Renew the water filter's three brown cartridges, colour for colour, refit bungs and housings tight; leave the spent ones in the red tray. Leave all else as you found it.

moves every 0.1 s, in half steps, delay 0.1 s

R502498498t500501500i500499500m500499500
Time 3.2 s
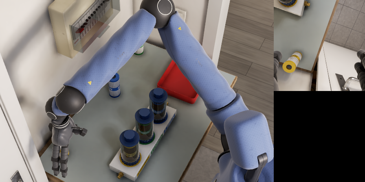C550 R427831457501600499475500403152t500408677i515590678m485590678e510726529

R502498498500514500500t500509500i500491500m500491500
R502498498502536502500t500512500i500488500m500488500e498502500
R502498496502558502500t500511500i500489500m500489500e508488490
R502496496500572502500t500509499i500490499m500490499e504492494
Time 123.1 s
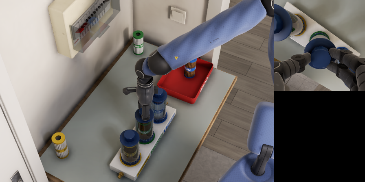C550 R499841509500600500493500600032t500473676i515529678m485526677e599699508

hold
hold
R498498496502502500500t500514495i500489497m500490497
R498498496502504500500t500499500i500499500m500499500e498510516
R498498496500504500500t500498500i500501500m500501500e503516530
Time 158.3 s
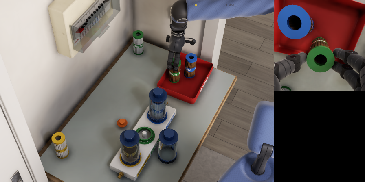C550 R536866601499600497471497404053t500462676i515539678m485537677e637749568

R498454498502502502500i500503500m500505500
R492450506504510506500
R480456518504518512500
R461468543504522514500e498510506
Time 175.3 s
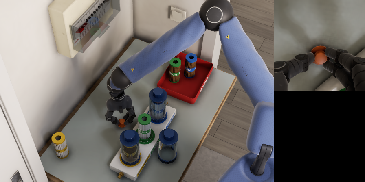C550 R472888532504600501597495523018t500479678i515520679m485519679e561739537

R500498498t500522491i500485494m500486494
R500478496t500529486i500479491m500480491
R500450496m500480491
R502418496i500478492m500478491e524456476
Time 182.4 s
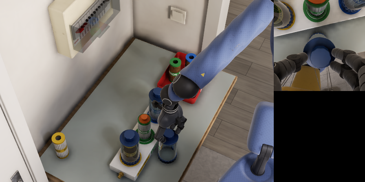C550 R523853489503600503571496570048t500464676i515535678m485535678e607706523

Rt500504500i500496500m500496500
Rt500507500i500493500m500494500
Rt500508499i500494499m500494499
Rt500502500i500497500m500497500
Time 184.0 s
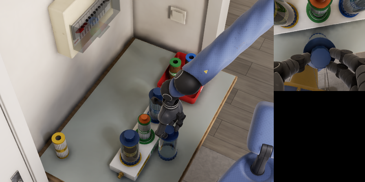C550 R523844489502600503566496575032t500472676i515529678m485525677e613702519

R490390504500474500500t500528488i500476492m500480493e548492493
R484394510500474498500e536496495
R478394512502474498500t500527489i500477492e522496492
R468398521502474498500e504500498
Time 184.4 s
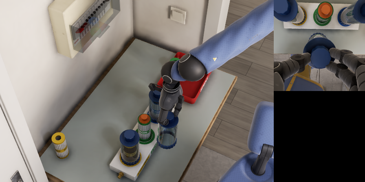C550 R521822491501600503551497586032t500473676i515529678m485525677e624699517

R457410531502474498500e486498494
R441436545502472498500e466494487
R427462555502472498500e452490477
R423480558502474500500e444492479
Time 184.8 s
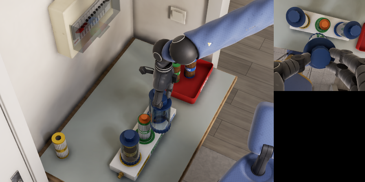C550 R513803498501600504533496594032t500473676i515529678m485525677e622699515

R431494553502474500500e448498485
R457510535502474500500e464504497
R480522516502476500500e482506504
R494516502502484502500
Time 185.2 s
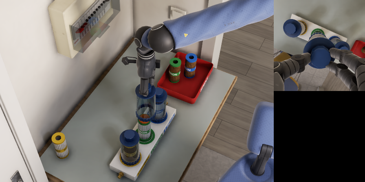C550 R499802509501600503514496599032t500473676i515529678m485525677e612698512

hold
hold
hold
R496524492
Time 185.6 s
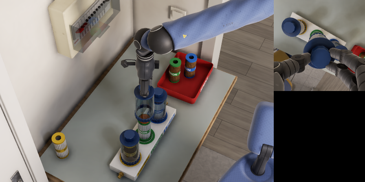C550 R499804510500600504507496600032t500473676i515529678m485525677e611698512

R494552488
R496576492
R498586496
R500594496e471534547
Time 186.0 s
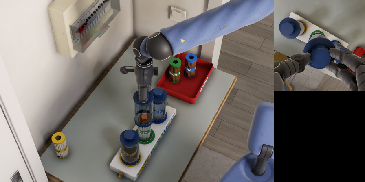C550 R498814509500600504507496600032t500473676i515529678m485525677e608702517

R500592496e469534541
R500578496e473532537
R500560496e477528530
R500532496e486516518
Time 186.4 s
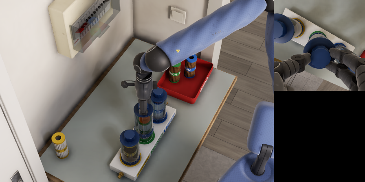C550 R498833509501600504507496600032t500473676i515529678m485525677e601708525

hold
hold
hold
R500504498
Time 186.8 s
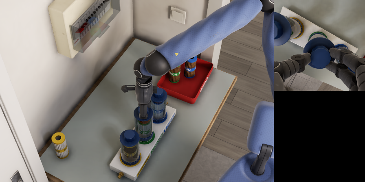C550 R498838509500600504507496600032t500473676i515529678m485525677e600710527

R502512500
R502516500
R500512498
hold
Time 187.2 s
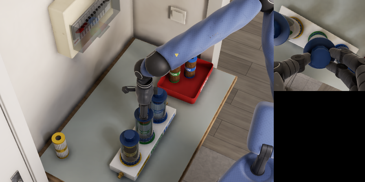C550 R498840509500600504507496600032t500473676i515529678m485525677e599711529

R496502496
hold
hold
R496502496500542500500
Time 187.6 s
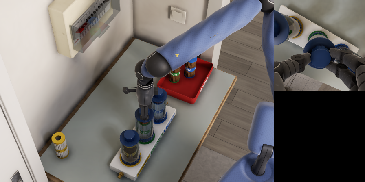C550 R499841509500600504507496600031t500473676i515529678m485525677e599711529

R494502496500582500500e488520522
R494502498500602502500
R494502498500604502500e489526528
R496502500498604502500
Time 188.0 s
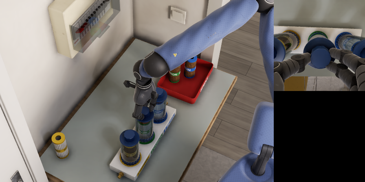C550 R498841509502600504559496581031t500473676i515529678m485525677e598714532

R496502500498604500500
R498502502500604500500e493530532
R498502502500606500500
R498502502500606502500e499532534
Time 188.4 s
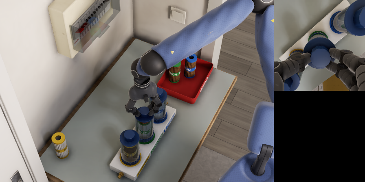C550 R498841509504600501598496520031t500472676i515528678m485524677e596720538

R500502502500604502500
R502502502500604500500e503532534
R502502502500604500500
R502502502500604502500e509534534
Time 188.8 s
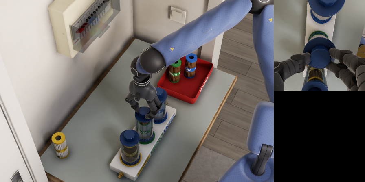C550 R497841510504600498585496448031t500472676i515528677m485524677e596726544

R504502502500602502500
R504502502500600500500e509532532
R506502500500600500500
R506502500500600500500e509528528
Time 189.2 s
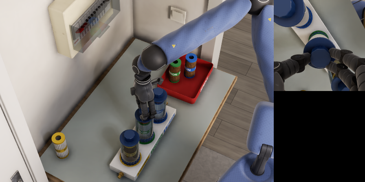C550 R497841510501600496529496404031t500472676i515528677m485524677e597732550

R506502500500600502500
R506502498500600500500e506526522
R506502496500600500500
R506502496500598500500e502522518
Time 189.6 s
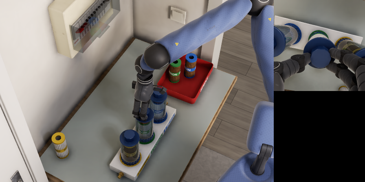C550 R498841511498600496459496409031t500472676i515528677m485524677e599737555

R506502496500598500500
R506502494500600500500e500520514
R506502494500598500500
R504502492500594500500e496516510
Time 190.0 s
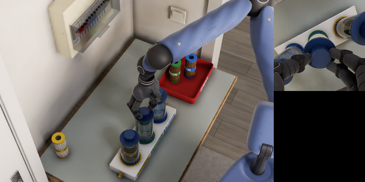C550 R498841511496600499409496458031t500473676i515529677m485525677e599740558

R502502492500586500500e498498500
R502502492500556500500e500490494
Re502496498
hold
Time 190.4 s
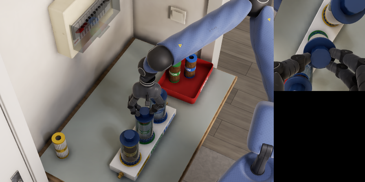C550 R499841511496600500400496506031t500473676i515529677m485525677e599740557

hold
Rt500521492i500482495m500484495e504492496
R500498494500496500500t500507498i500494499m500495499e506482488
R500498494500496496500t500499500i500501500m500501500e498476480
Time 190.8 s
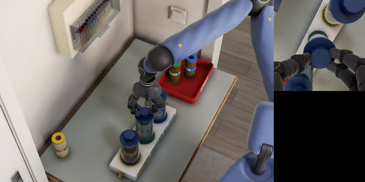C550 R499841511496600500400496506032t500472676i515529678m485525677e599739557

R498496494500488492500t500498500i500502500m500502500e490474476
R498496494502458492500t500497500i500503500m500503500
R498496496502422496500t500496500i500504500m500504500e498480484
R500498498502404498500t500495500m500507500
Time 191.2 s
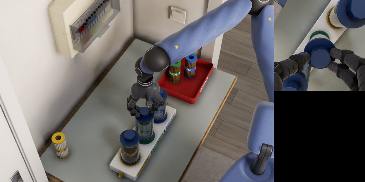C550 R498841510500600500401500485038t500469676i515532678m485528678e598734552

R500498498500400500500i500501500m500506500e506482486
R498498498500398500500m500504500
R496498498500398500500e504482484
R496498496502400500500
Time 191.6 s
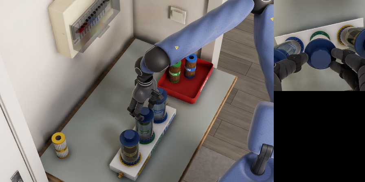C550 R498841511500600500437500423047t500465676i515534678m485534678e599729549

R496498496502400500500
R498496496502400500500e504480482
R498498496500404498500e502488488
R498498496500406498500
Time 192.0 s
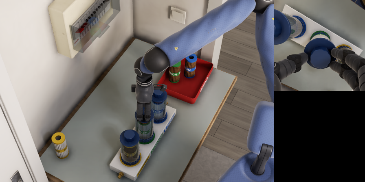C550 R498841511500600500504500400047t500465676i515534678m485534678e599725545

R498498496500404500500
R498496496502400500500
R500498494502400500500
R498498492502400500500e502480480
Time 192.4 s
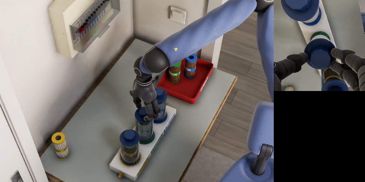C550 R498841510500600500568500426047t500465676i515534678m485534678e599723542

R500498494500398500500e504478478
R500498496500398498500
R502498496500400498500
R502498496502400500500e506480478
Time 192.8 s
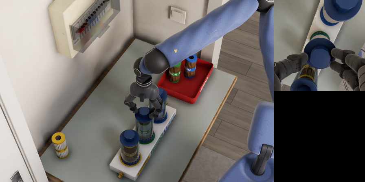C550 R498841510501600500600499491047t500465676i515534678m485534678e599718537

R502498494502398500500
R502498496500398500500e503480474
R500498496500400500500
R502498498500400500500
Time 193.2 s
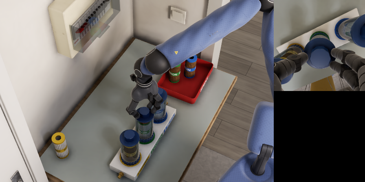C550 R498841509500600500580500560047t500465676i515534678m485534678e600713532

R502498498500398500500e503480474
R502498498502398498500
R500496496502400500500
R500498496500400500500
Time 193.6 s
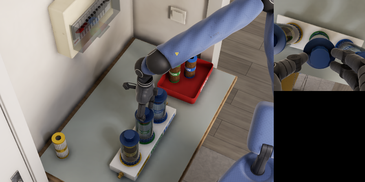C550 R499841509500600501519499598047t500465676i515534678m485534678e601708525

R502498500500424500500
R500498500500464500500e498492488
hold
hold
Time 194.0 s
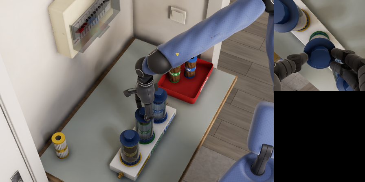C550 R499841510500600500476500597047t500465676i515534678m485534678e601706521

hold
R500498496t500508500i500495500m500491500
R498498496t500510500m500490500
Rt500504500i500495500m500496500
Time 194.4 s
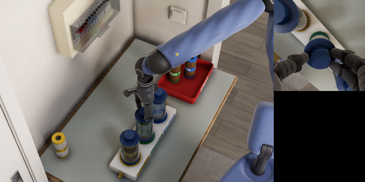C550 R499841510500600500476500597040t500468676i515532678m485531678e601705521

Rt500499500i500495500
Rt500505499i500496499m500495499
Rt500518494i500488496m500486496
Rt500524491i500484494m500481494
R500498496500506500500i500484495
R498498496500540500500t500522492
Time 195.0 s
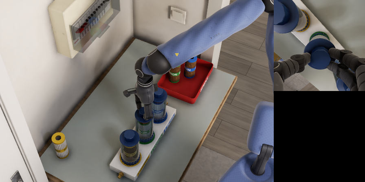C550 R498841509500600500477500597033t500472676i515528677m485527678e601705521

R498498496500578500500
R498498496500598500500t500523491i500483495m500482494e497524532
R498498496500602500500t500528489i500480494m500478493
R498498496500602500500t500531487i500478492m500476491e497524530
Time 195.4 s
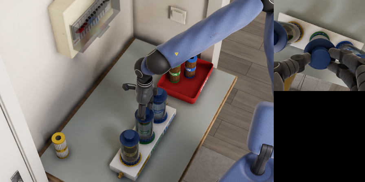C550 R498841509500600500531500595032t500472676i515528677m485527677e600709526

R498498496500600502500i500477492
R498498496500600502500t500530487e497524530
R498498496498602502500
R498498496498602500500e495524530
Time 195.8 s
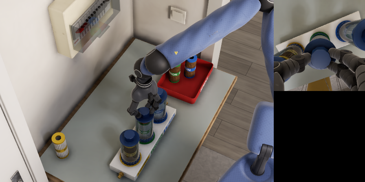C550 R498841510500600501587500550032t500473676i515528677m485527677e600713531

R498498496500600500500
R498498496500600500500
R498498496500602502500e499526530
R498498496500602502500
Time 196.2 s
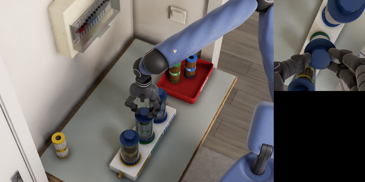C550 R497841510501600500598500479032t500473676i515528677m485526677e599718537

R500498496500600502500e499524526
R498498496500600502500
R500498496500602502500e498526524
R500498496500602502500
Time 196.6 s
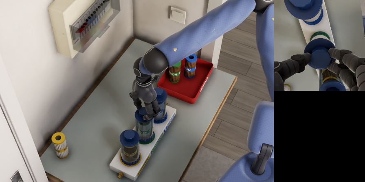C550 R498841510500600500558500419032t500472676i515528677m485526677e598723542

R500498496500602502500e498524522
R500498496500600502500
R500498496500600502500e496522520
R500498496500600500500
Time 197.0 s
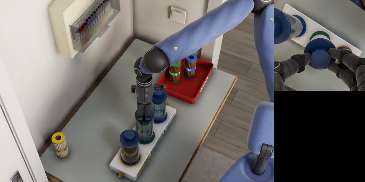C550 R498842511500600500489500401032t500472676i515527677m485526677e598728547

R500498496500602500500e494522518
R500498496500602500500
R500498494500602502500e496522516
R500498494500600502500
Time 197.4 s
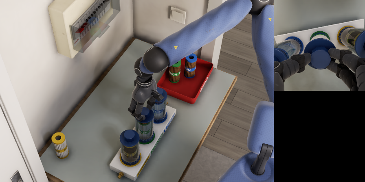C550 R498842511500600500425500434032t500472676i515527677m485526677e597732551

R500498494500600500500
R498498494500600500500e494520514
R498498496500572500500
R498498496502532500500
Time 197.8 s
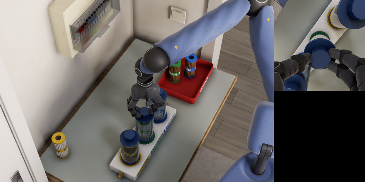C550 R499842510500600500400500499032t500472676i515527677m485526677e597736554

hold
R498498496500500500500
Rt500527489i500480494m500479493
Rt500513496i500491498m500490498e504494498
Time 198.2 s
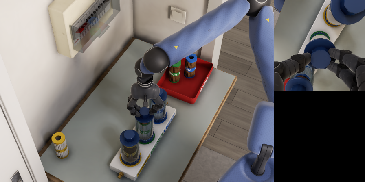C550 R499842510500600500400500507032t500473676i515528677m485526677e596737554

R498498496502498500500t500499500i500500501m500501500e506484490
R498498496502496500500t500498500i500501500m500502500e506480486
R498498496500492500500t500498500i500503500m500503500e508480486
R498498498500468500500t500497500i500504500m500504500e508480486
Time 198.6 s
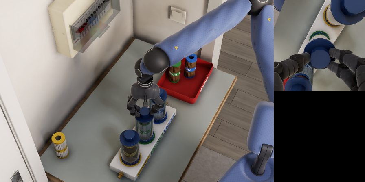C550 R498842510500600500400500505036t500470676i515529678m485528678e597734552

R498496498500432500500i500504500
R498498498500408500500t500498500i500502500e506484488
R498498500502400500500t500498500i500501500m500502500
R498496498502398500500i500501500m500502500
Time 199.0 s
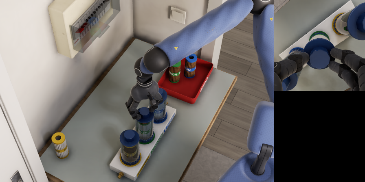C550 R498842510500600500410500456043t500467676i515532678m485531678e598730549

R498498498502398498500t500498500m500502500e504482482
R498498498500402498500
R498498496500408500500i500501500
R498498496500410500500e500496498
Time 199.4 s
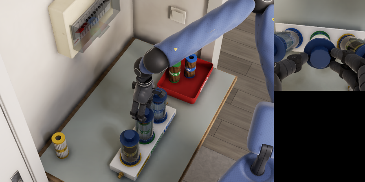C550 R498842511500600500462500408046t500465676i515533678m485533678e599725545

R498498496502406500500
R496498496502402500500
R498498494502398498500e500482480
R498498494500398498500
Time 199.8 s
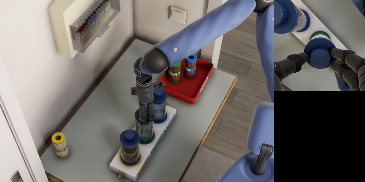C550 R497842510500600500529500404046t500465676i515534678m485534678e599723543

R498496494500400500500e504478478
R500498496500400500500
R500496494502398500500
R500498494502398500500e504480476
